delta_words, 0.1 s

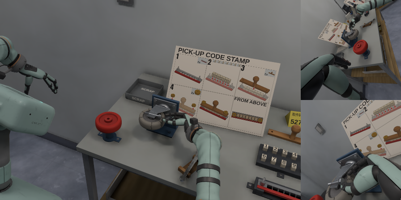R 80 706 835, -93 12 34, 36 13 93, 12, tips 13 22 105, 13 57 105, 5 37 62. L -372 626 864, 0 100 -1, -96 0 -27, 81, tips 13 10 103, 18 -89 104, 3 -90 105. Base. Camera 1682, 2 60 80, 100 -3 0

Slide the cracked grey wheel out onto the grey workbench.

R left 4 down 1 away 1 close 1t500500500i500500500 L right 0t500500500i500500500 B500500500
